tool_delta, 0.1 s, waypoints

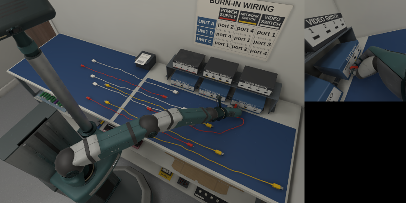R 395 929 662, 36 49 79, 89 9 -45, 0, tips 15 40 123, 15 61 127, 7 45 63. Base. Camera 1819, -8 78 62, 100 10 0

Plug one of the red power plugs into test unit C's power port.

R496497493500500500500t502516493i505474490m500500500 B500500500
